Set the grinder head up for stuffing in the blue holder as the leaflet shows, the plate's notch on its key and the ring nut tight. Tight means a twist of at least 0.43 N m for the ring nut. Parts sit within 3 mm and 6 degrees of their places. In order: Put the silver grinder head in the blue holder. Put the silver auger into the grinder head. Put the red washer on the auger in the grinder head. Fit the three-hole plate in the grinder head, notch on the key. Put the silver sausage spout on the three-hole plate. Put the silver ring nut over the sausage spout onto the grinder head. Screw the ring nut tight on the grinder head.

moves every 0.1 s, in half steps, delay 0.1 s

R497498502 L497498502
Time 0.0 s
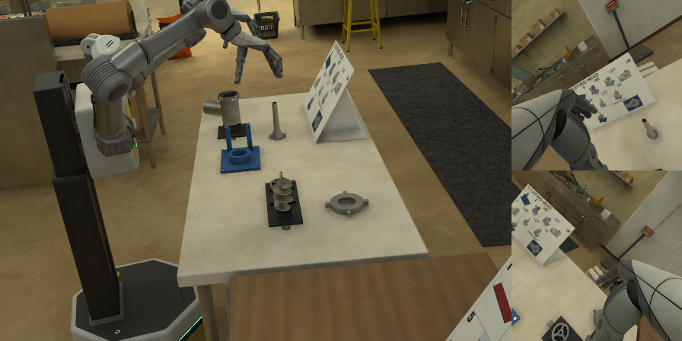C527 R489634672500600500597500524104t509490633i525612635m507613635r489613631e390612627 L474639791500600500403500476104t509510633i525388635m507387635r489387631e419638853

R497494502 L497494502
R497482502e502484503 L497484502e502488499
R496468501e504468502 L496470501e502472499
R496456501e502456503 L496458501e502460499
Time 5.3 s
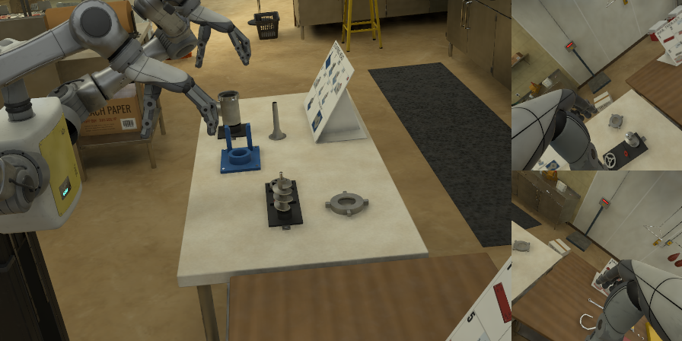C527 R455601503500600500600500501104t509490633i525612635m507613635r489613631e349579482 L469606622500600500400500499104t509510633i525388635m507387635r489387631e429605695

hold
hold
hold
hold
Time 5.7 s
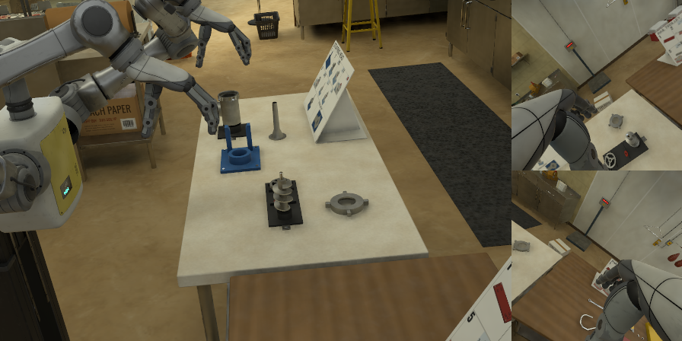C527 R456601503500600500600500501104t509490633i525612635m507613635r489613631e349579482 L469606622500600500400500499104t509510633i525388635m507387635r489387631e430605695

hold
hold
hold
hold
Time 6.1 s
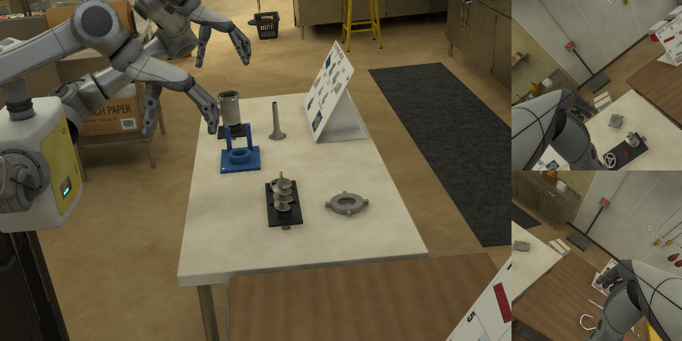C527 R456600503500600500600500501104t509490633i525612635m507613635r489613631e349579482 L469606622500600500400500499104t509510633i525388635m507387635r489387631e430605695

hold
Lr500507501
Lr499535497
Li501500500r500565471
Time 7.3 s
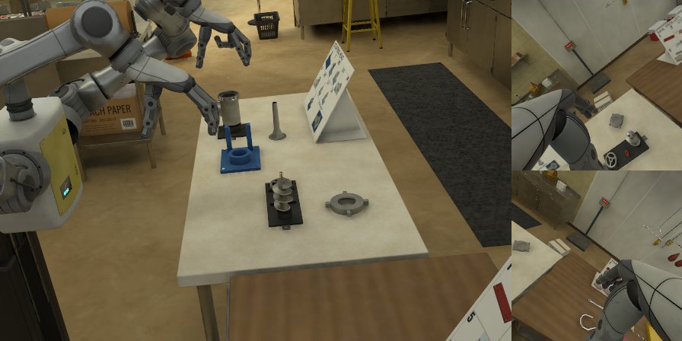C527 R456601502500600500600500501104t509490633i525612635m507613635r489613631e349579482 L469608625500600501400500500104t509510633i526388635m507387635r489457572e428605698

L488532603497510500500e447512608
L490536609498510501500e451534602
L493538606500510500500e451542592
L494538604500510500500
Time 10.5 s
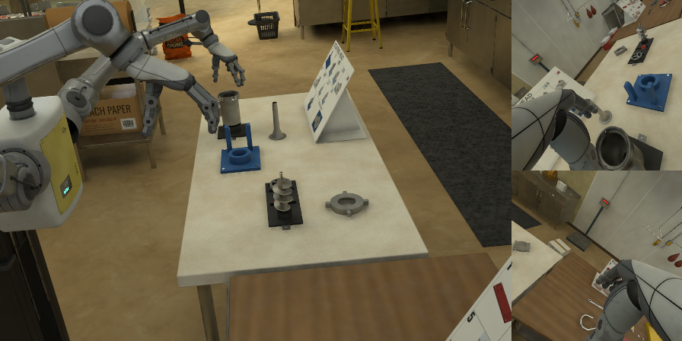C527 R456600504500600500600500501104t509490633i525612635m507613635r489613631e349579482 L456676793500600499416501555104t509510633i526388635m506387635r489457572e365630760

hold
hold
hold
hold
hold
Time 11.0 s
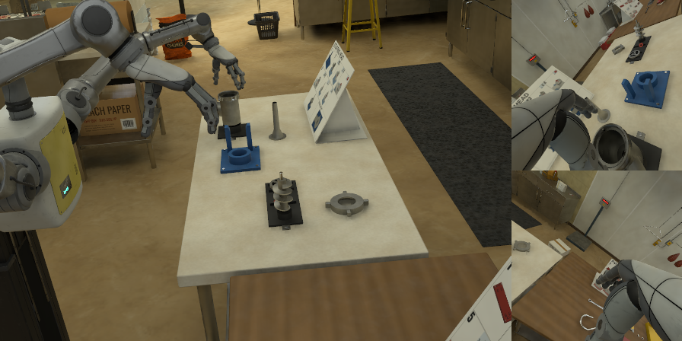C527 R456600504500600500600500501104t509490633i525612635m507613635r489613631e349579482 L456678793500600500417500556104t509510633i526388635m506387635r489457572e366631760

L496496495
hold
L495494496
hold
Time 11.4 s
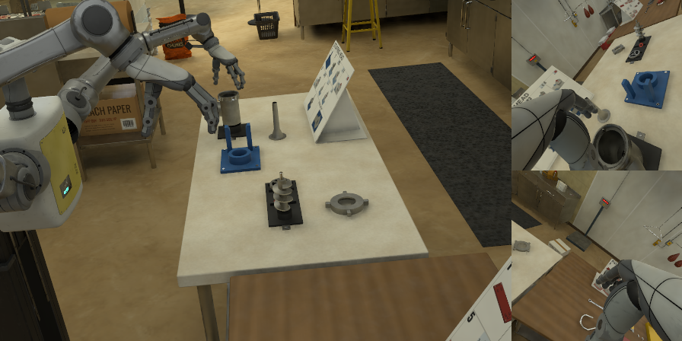C527 R456600504500600500600500501104t509490633i525612635m507613635r489613631e349579482 L456678793500600500417500556104t509510633i526388635m506387635r489457572e365631760

L498498497
hold
L500508497
L500526497
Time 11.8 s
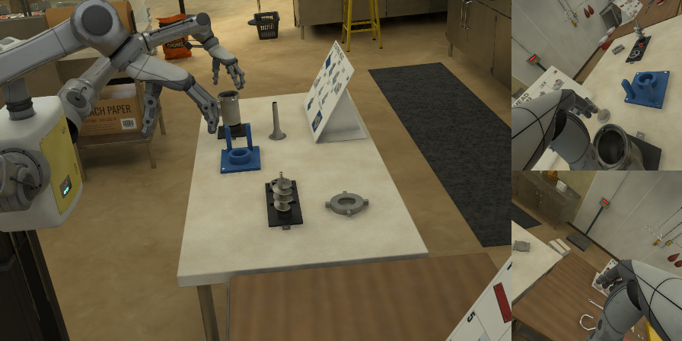C527 R456600504500600500600500501104t509490633i525612635m507613635r489613631e349579482 L456678793500600500417500556104t509510633i526388635m506387635r489457572e365630760

L503542498
L502546499500498500500
L499544498
L499538498500500500500
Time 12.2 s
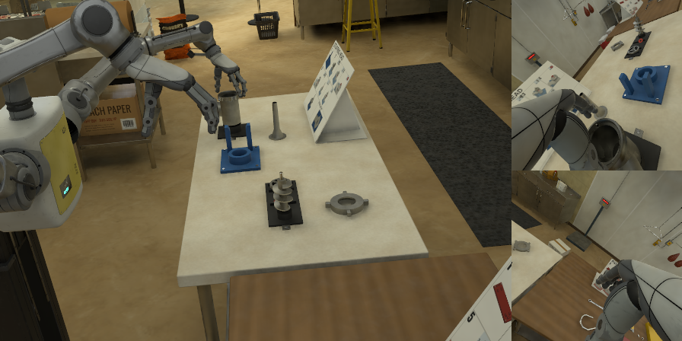C527 R456600504500600500600500501104t509490633i525612635m507613635r489613631e349579482 L456687793500600500417500555104t509510633i526388635m506387635r489457572e366633760

L498526497
L498510497
hold
hold
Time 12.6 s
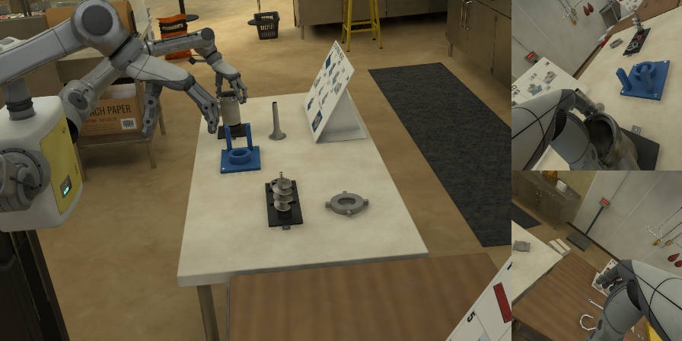C527 R456600504500600500600500501104t509490633i525612635m507613635r489613631e349579482 L456692792500600500417500555104t509510633i526388635m506387635r489457572e366636761

hold
Lt500497501i500502501m500501500
Lt501493501i500506501m500505500
Li500505501
Li500502500m500505500
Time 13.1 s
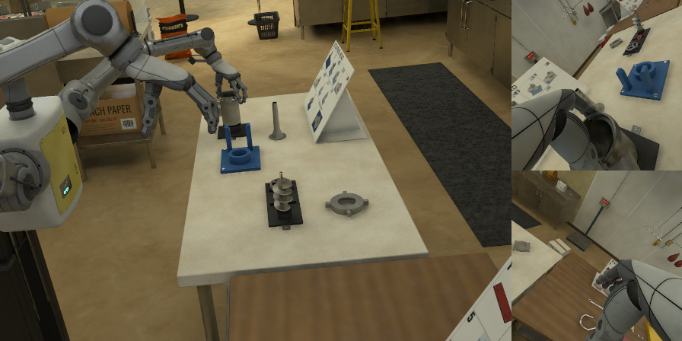C527 R456600504500600500600500501104t509490633i525612635m507613635r489613631e349579482 L456692793500600500417500555097t509506634i526394637m506390635r489457572e366636761

Lt500497499i500497498m500505500
Lt501497500i500495498m500505500
Lt501496500i500492498m500505500
Lt501495500i500491497m500505500
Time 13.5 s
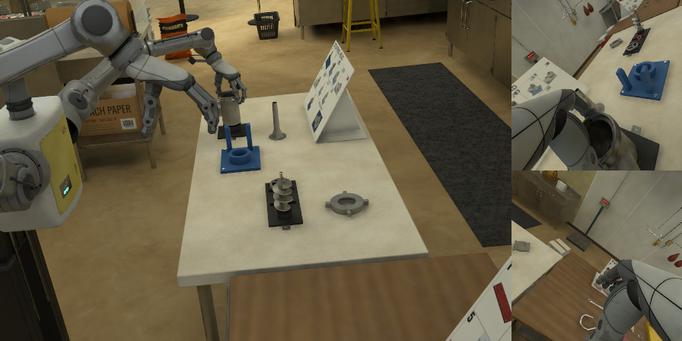C527 R456600504500600500600500501104t509490633i525612635m507613635r489613631e349579482 L456692792500600500417500555088t510501634i525397637m506396635r489457572e366636761

Lm500505500
Lt500501500m500505500
Lm500505500
Lm500505500
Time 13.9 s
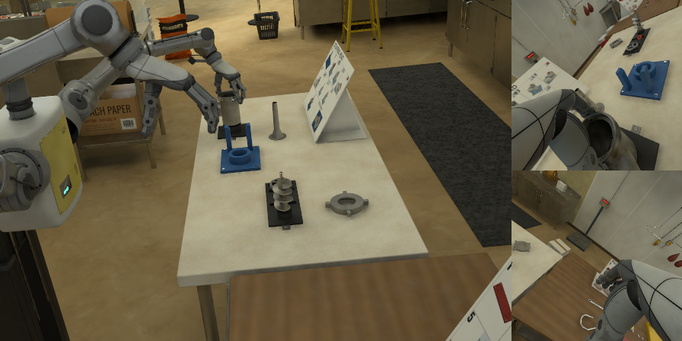C527 R456600504500600500600500501104t509490633i525612635m507613635r489613631e349579482 L456692793500600500417500555086t510500634i525393636m506402635r489457572e366636761

Lm500505500
Lm500505500
Lm501505500
Lm501505500
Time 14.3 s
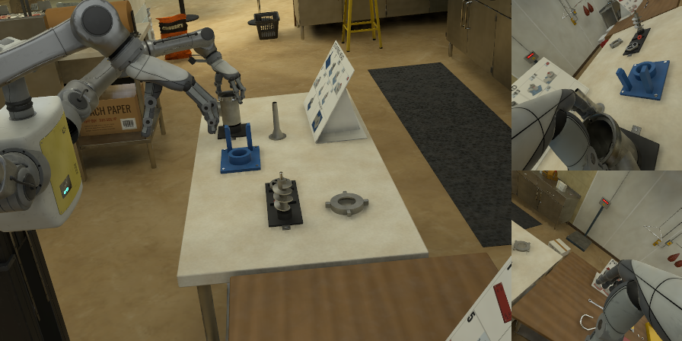C527 R456600504500600500600500501104t509490633i525612635m507613635r489613631e349579482 L456692792500600500417500555084t510501634i525393636m506409635r489457572e366636761

Lt500495501i501497499m500502500
Lt501483501i500503501m500507499r500499497
Lt501471500i500509502m499512498r500500497
Lt501468498i499511502m500515496r500500497
Lt501471498i500509501m500517496r500500497
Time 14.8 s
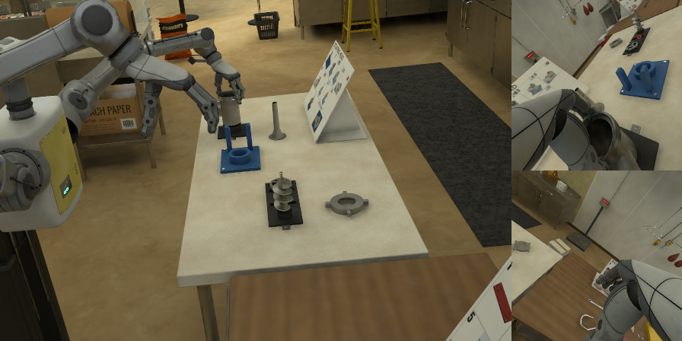C527 R456600504500600500600500501104t509490633i525612635m507613635r489613631e349579482 L456692793499600500417500555075t511495635i525398638m507410636r489456569e366636761

Lt500472497i500507500m500519495r500500497
Lt500472498r500500497
Lt500472498i499503501r500499497
Lt500472498r500499497
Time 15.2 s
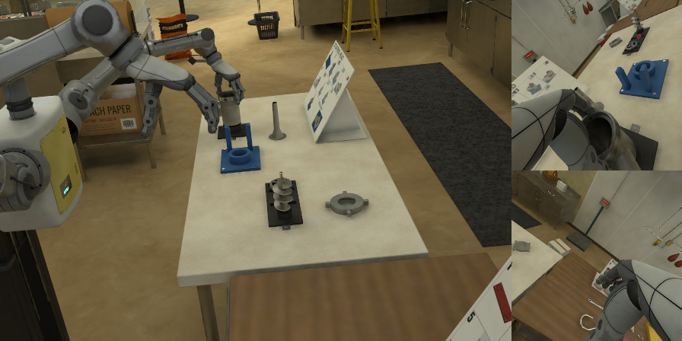C527 R456600504500600500600500501104t509490633i525612635m507613635r489613631e349579482 L456692793499600500417499555070t511494634i525404638m507410635r489457566e366636761

Lt500472497r500499497
Lt500472497i500507500m500518496r500499497
Lt499472497m500517496
Lt499472497i500506500r500499498
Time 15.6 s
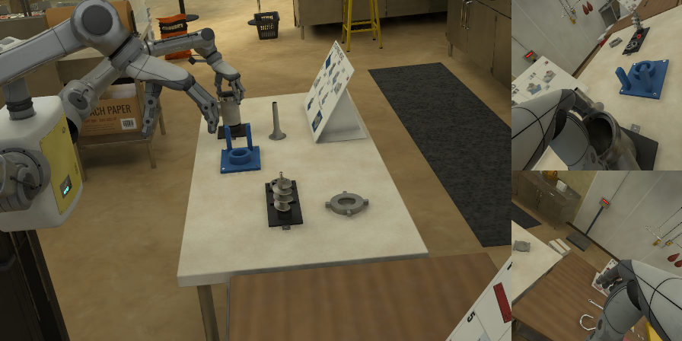C527 R456600504500600500600500501104t509490633i525612635m507613635r489613631e349579482 L456692793499600500417499555071t511494634i525402638m507411635r489455562e366636761

Lt499472497i500501500m500517496r500499499
Lt499472498m500518496r500499499
Lt499472498
Lt499472498
Lt499472498
Lt499472498
L498496497500500500500t498472498
Lt498472498
Lt498473497i499502501
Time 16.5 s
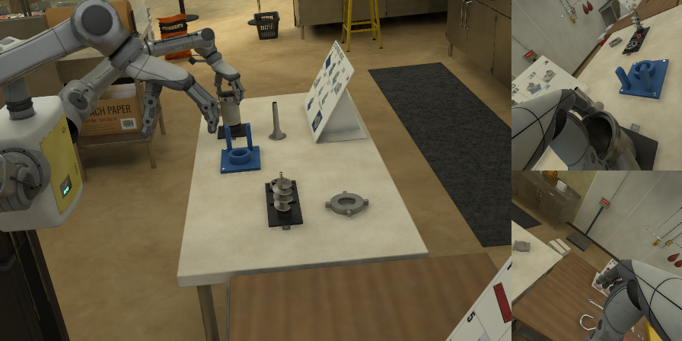C527 R456600504500600500600500501104t509490633i525612635m507613635r489613631e349579482 L456692793498600500417498555070t511493634i526403638m507411635r489454560e366636761

Lt498473497
Lt498473497i499503501
L498496497500500500500t498473497i500506500m500517496
Lt498473497
Lt497473497
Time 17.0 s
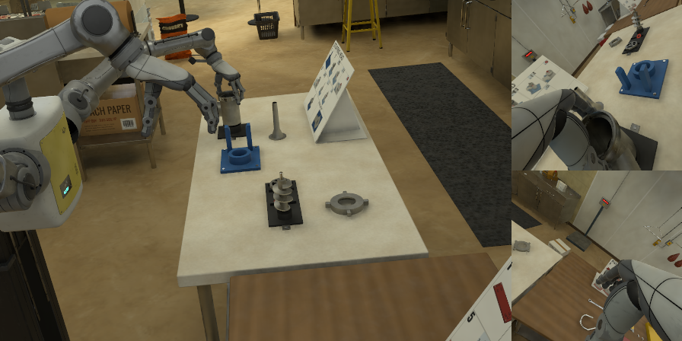C527 R456600504500600500600500501104t509490633i525612635m507613635r489613631e349579482 L456692793498600500417498555071t511493634i525402638m507411635r489454560e366636761

L498496497t497473498i499502501m500518496
Lt498484499m500511498
L500494493500500497500t500497500i500501500m500502500
L500492493499500496500t500501500i500503500m500499500
Li500501500
Lt500499500i500499500m500499500
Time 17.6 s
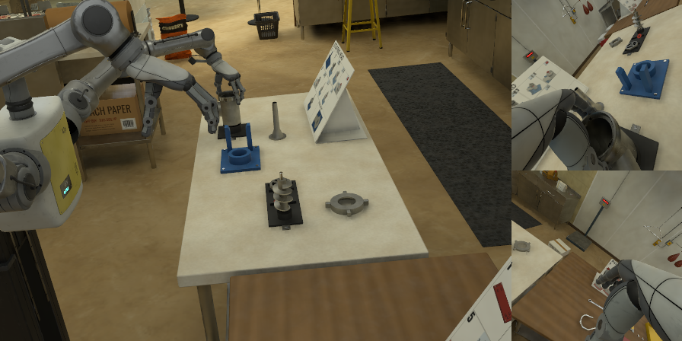C527 R456600504500600500600500501104t509490633i525612635m507613635r489613631e349579482 L456692793499600500417500555073t511496634i525403638m507410636r489454560e366636761

Lt500499500i500498500m500499500
Lt500501500i500497500m500496500
Lt499507500i500493499m500489499r500502504
Lt498511500i500491498m500481499r500503507
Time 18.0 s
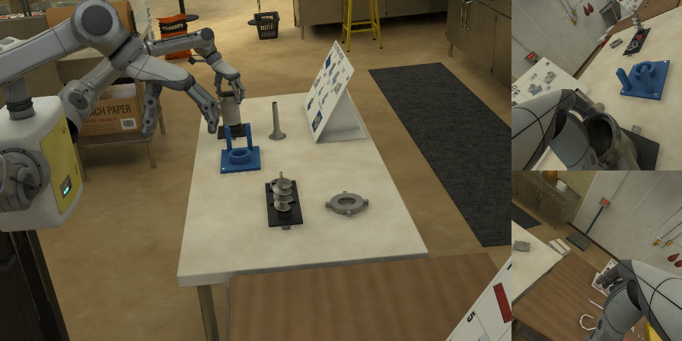C527 R456600504500600500600500501104t509490633i525612635m507613635r489613631e349579482 L456692793500600500417500555078t511498634i525400638m507407636r489454560e366636761

Lt498512499i500491498m500482500r500502508
L499498498t499506499i500493498m500489500r500501506
Lm500497500r500500504
hold
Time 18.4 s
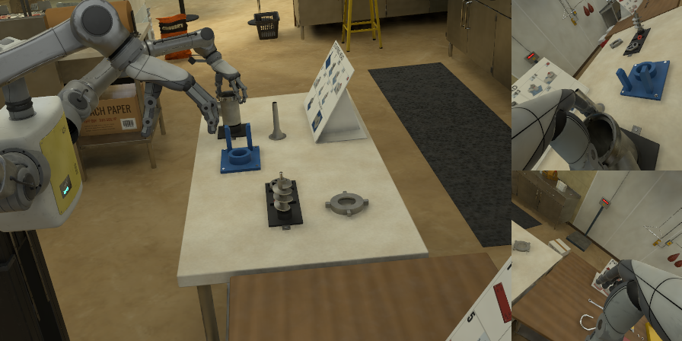C527 R456600504500600500600500501104t509490633i525612635m507613635r489613631e349579482 L456692792500600500417500555104t509511633i525391636m507387635r489456568e366636761

L499494496r500500502
L501490494i500499500
hold
hold
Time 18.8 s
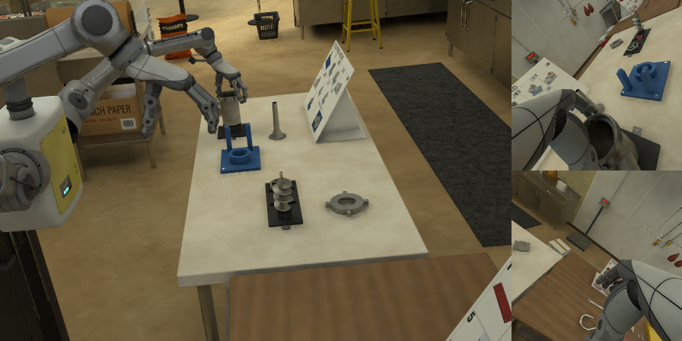C527 R456600504500600500600500501104t509490633i525612635m507613635r489613631e349579482 L457691792500600500417500555104t509510633i526388635m507387635r489457571e366636761

hold
Lt501494501i500501500m500503500
Lt501492501i500503500m500505500
Lm500505500
Lt501495500m500505500
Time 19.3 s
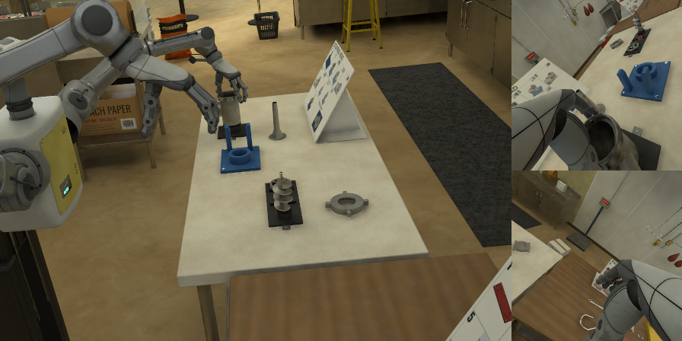C527 R456600504500600500600500501104t509490633i525612635m507613635r489613631e349579482 L457691792500600500417500555097t509505634i525393637m507390635r489457571e366636761

Lt501496500m500505500
Lt500501500m500505500
Lt500501500i501491498m500505500
Lm500505500
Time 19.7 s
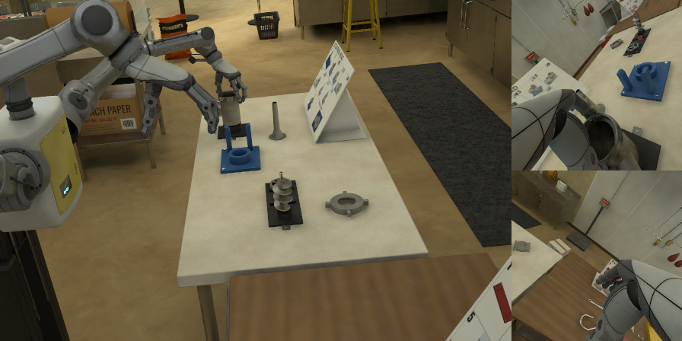C527 R456600504500600500600500501104t509490633i525612635m507613635r489613631e349579482 L457691792500600500417500555089t510502634i525397637m507396635r489457571e366636761

Lm500505500
Li500496499m500505500
Lm500505500
Lm500505500
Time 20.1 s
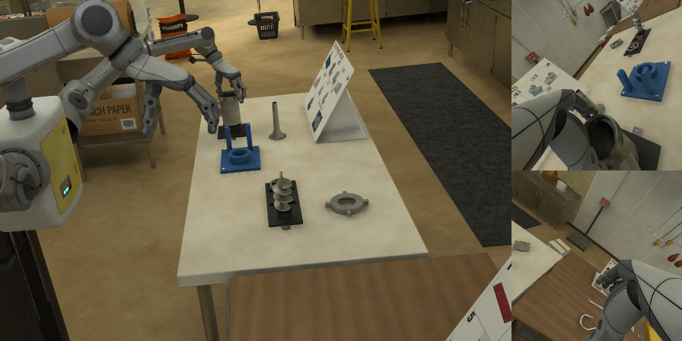C527 R456600504500600500600500501104t509490633i525612635m507613635r489613631e349579482 L457691792500600500417500555090t510503634i526390636m507402635r489457571e366636761

Lm500505500
Lm500505500
Lm500505500
Lm500505500
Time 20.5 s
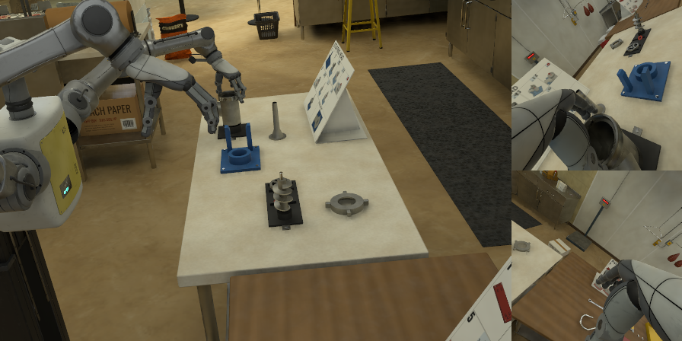C527 R456600504500600500600500501104t509490633i525612635m507613635r489613631e349579482 L457691792500600500417500555088t510503634i526388635m507409635r489457571e366636761

Lt500496501i500502501m500501500
Lt501483501i500508502m500506499r500500498
Lt501471500i499513503m500512497r500500497
Lt501468499i499513502m500515496
Lt501470499i500507501m499518496r500500497
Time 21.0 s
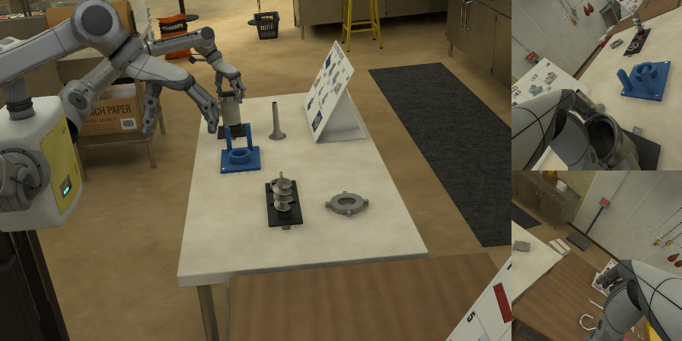C527 R456600504500600500600500501104t509490633i525612635m507613635r489613631e349579482 L457691792500600500417500555078t511498634i525399638m507409635r489457570e366636761

Lt501470498m499519496r500500497
Lt501470498i500503500m499518496r500500497
Lt501469498r500499497
Lt500469498r500499497
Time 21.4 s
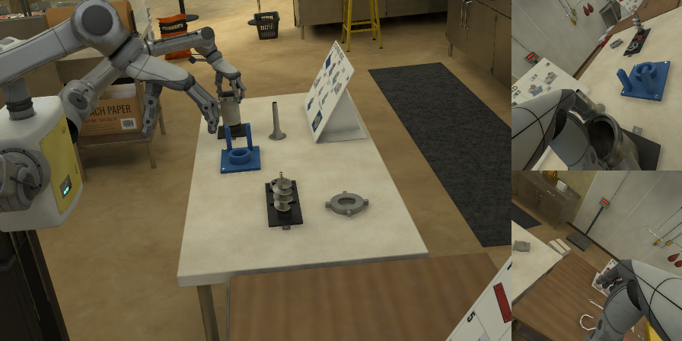C527 R456600504500600500600500501104t509490633i525612635m507613635r489613631e349579482 L457691792500600500417500555075t511498634i525403639m506410635r489456566e366636761

Lt500469498r500499497
Lt500480500i500501500m500511498r500500499
Lt500495500i500501500m500503500r500500501
Lt500501500i500499500m500499500
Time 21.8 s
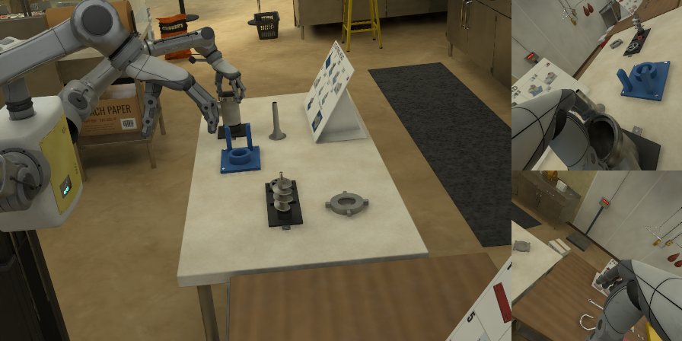C527 R456600504500600500600500501104t509490633i525612635m507613635r489613631e349579482 L457691792500600500417500555076t510499634i525403639m506410635r489455563e366636761

Li500499500
Lt500499501i500499500m500499500
Lt500499501m500499500
Lt500502500m500496500
Lt499506500i500494499m500489500r500501503
Lt499509499i500490498m500484500r500501505
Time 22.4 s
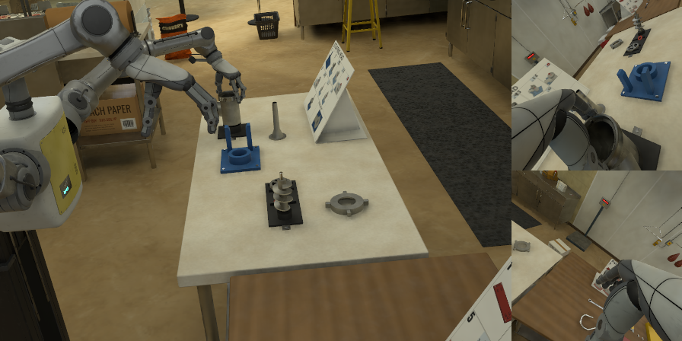C527 R456600504500600500600500501104t509490633i525612635m507613635r489613631e349579482 L457691792500600500417500555082t510503634i525402639m506407635r489455564e366636761

Li500488497m500484500r500501505
Li500491498m500489500r500500504
Lt500501500i500494498
Lt500499500
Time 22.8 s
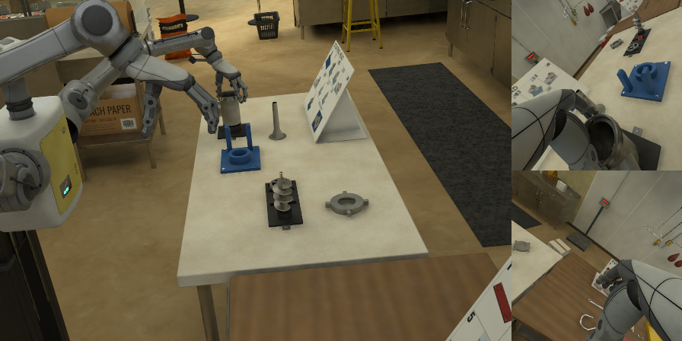C527 R456600504500600500600500501104t509490633i525612635m507613635r489613631e349579482 L457691792500600500417500555104t509511633i525391636m507389635r489457570e366636761

Li500498499
Lr500500501
L496500498
hold
L496500498
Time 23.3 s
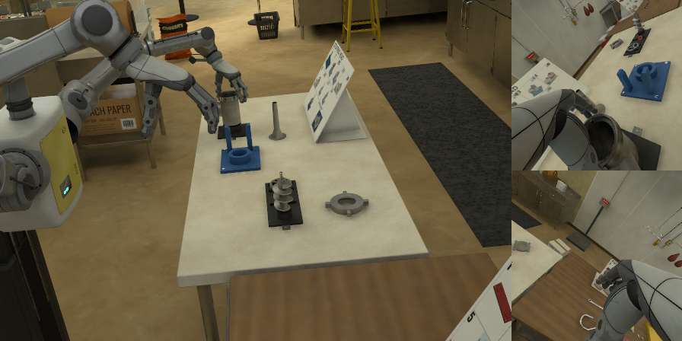C527 R456600504500600500600500501104t509490633i525612635m507613635r489613631e349579482 L457691792500600500417500555104t509510633i525388635m507388635r489456571e366636761

hold
hold
Lt500497501i500502501
Lt501493501i500507501m500504500
Lt501492501m500505500
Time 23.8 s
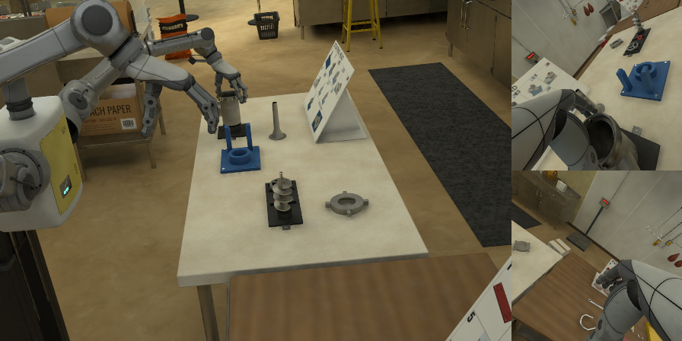C527 R456600504500600500600500501104t509490633i525612635m507613635r489613631e349579482 L457692792500600500417500555104t509509633i525388635m507388635r489456571e366636761

hold
Lt501496500i500503500m500505500
Lt501496500i500504500m500505500
Lt501496500m500505500
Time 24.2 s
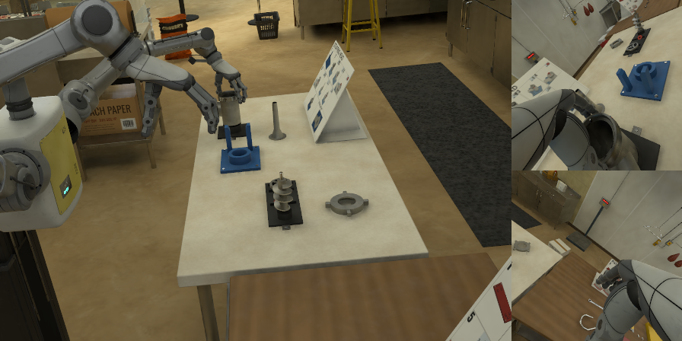C527 R456600504500600500600500501104t509490633i525612635m507613635r489613631e349579482 L457692792500600500417500555091t510502634i525396636m506393635r489456571e366636761

Lt500501500i501503500m500505500
Li501503500m500505500
Li500504500m500505500
L498496497m500505500
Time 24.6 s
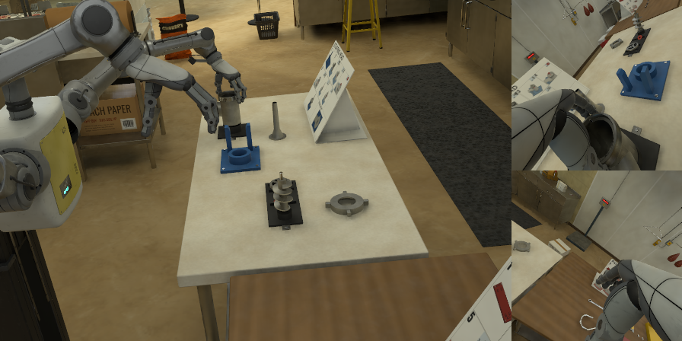C527 R456600504500600500600500501104t509490633i525612635m507613635r489613631e349579482 L457692792500600500417500555084t510501634i526401636m506401635r489456571e366636761

Li500504500m500505500
Li500503500m500505500
Li500504500m500505500
Li500504500m500505500
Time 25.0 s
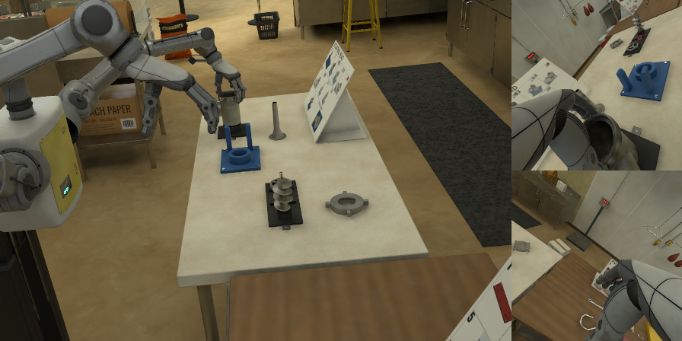C527 R456600504500600500600500501104t509490633i525612635m507613635r489613631e349579482 L457692792500600500417500555080t510502634i526405636m506407635r489456571e366636761

Li500504500m500505500
Li500504500m501500500
Li500504500
Li500499500m500499500
Lt500491501i500503500m500506499r500500499
Lt501478501i499509499m499511498r500500497
Lt501467499i499516498m500516496
Lt501468499m500516497r500500497
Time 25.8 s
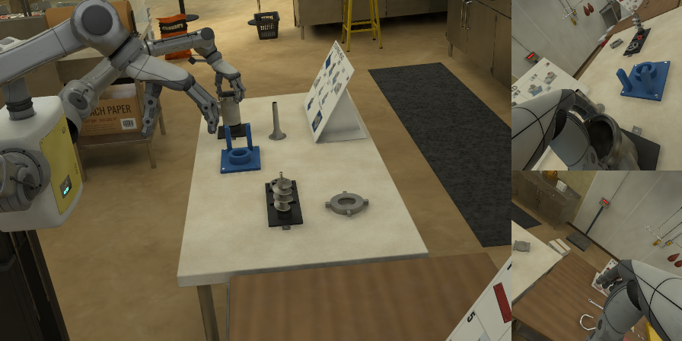C527 R456600504500600500600500501104t509490633i525612635m507613635r489613631e349579482 L457692792500600500417500555074t510500634i526410636m507410635r489456570e366636761

Lt501468498i499516498m500517496r500500497
Lt501468498r500500497
Lt501468498r500500497
Lt501468498r500499497
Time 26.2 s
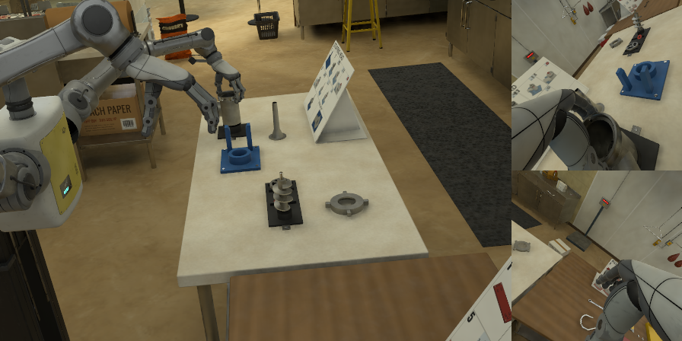C527 R456600504500600500600500501104t509490633i525612635m507613635r489613631e349579482 L457692792499600500417499555070t511498634i526411635m507412635r489456566e366636761

L498488497t501469498r500499497
L498478497t501469499m500514497r500499497
L499470496t501468498r500499497
L499462496t501468498
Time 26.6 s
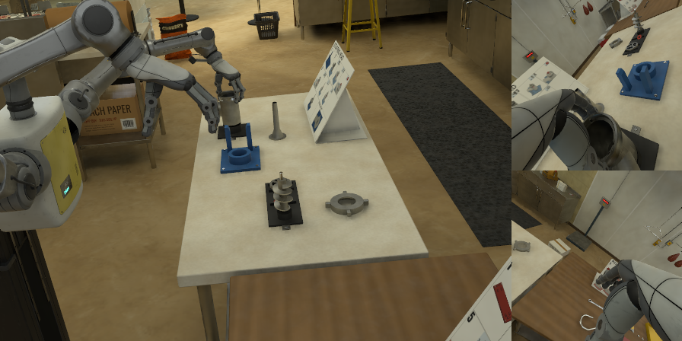C527 R456600504500600500600500501104t509490633i525612635m507613635r489613631e349579482 L457691793499600500417499555070t511498634i527411635m507412635r489455562e366636761

L498462494t501468498r500499499
L497470492t501468498r500499499
L498468494t501468498
Lt501468498
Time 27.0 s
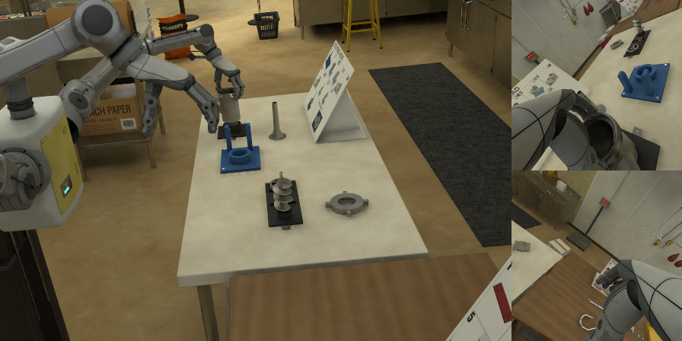C527 R456600504500600500600500501104t509490633i525612635m507613635r489613631e349579482 L456688792499600500417499555070t511498634i527411635m507412636r489454560e365634761

Lt501468498m499515496
Lt501468498
L498470494t501468498
L498444494499504498500t501468498
L501426474499512498500t501468498
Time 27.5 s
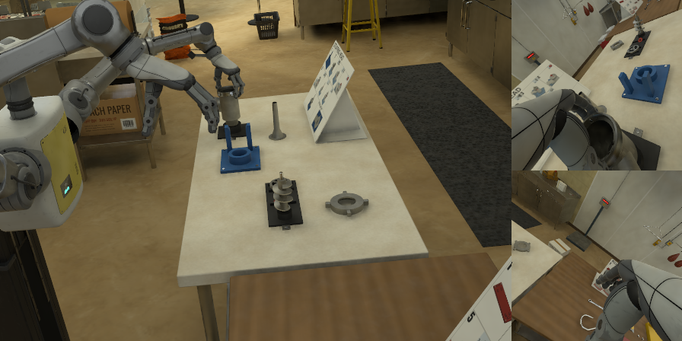C527 R456600504500600500600500501104t509490633i525612635m507613635r489613631e349579482 L457686793499600500417499555070t511498634i527411635m506412636r489454560e366634760

L502424442502524499500t501468498
L504432413503532500500t501469498
L505442398501534502500t501469498m500513497
L506450392500536500500t501469498
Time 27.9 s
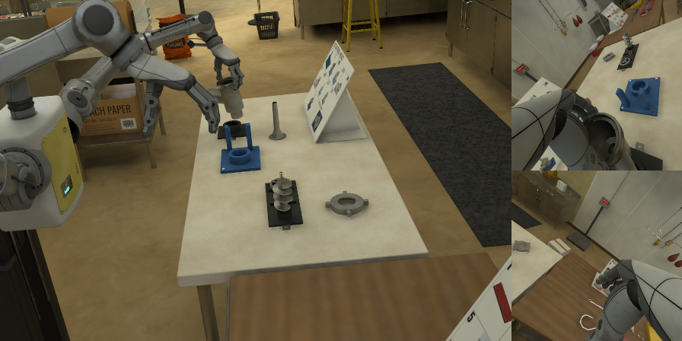C527 R456600504500600500600500501104t509490633i525612635m507613635r489613631e349579482 L458674782500600500426500568069t511497634i527410635m506413635r489454560e366630760

L507452391500536500500t501470498e518494494
L507454391500534500500t501470498e523494494
L508452388498534501500t501470498e530498490
L507460386498534501500t501470498e537506490
